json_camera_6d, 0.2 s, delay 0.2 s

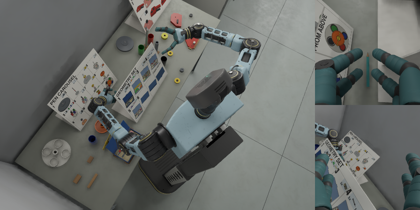R 20 -355 1380, -95 29 -12, -28 -95 -12, 112, tips 19 -66 131, 19 66 131, -19 66 131, -19 -66 131. L -285 -71 1570, 26 -34 90, 88 46 -8, 13, tips 19 15 131, 19 -15 131, -19 -15 131, -19 14 131. Base. Camera 1560, 9 -34 -93
{"right": {"position": [0.020, -0.355, 1.380], "rotation": [0.145, 0.079, -0.986, -0.279, -0.953, -0.117], "gripper": 0.112, "thumb": [0.019, -0.066, 0.131], "index": [0.019, 0.066, 0.131], "middle": [-0.019, 0.066, 0.131], "ring": [-0.019, -0.066, 0.131]}, "left": {"position": [-0.285, -0.071, 1.570], "rotation": [0.388, -0.820, -0.420, 0.885, 0.459, -0.078], "gripper": 0.013, "thumb": [0.019, 0.015, 0.131], "index": [0.019, -0.015, 0.131], "middle": [-0.019, -0.015, 0.131], "ring": [-0.019, 0.014, 0.131]}, "base": [0.000, 0.000, 0.000]}

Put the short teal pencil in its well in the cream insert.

{"right": {"position": [0.020, -0.356, 1.380], "rotation": [0.145, 0.078, -0.986, -0.278, -0.953, -0.116], "gripper": 0.112, "thumb": [0.019, -0.066, 0.131], "index": [0.019, 0.066, 0.131], "middle": [-0.019, 0.066, 0.131], "ring": [-0.019, -0.066, 0.131]}, "left": {"position": [-0.286, -0.059, 1.624], "rotation": [0.383, -0.824, -0.418, 0.889, 0.452, -0.076], "gripper": 0.000, "thumb": [0.019, 0.007, 0.131], "index": [0.019, -0.007, 0.131], "middle": [-0.019, -0.007, 0.131], "ring": [-0.019, 0.005, 0.131]}, "base": [0.000, 0.000, 0.000]}
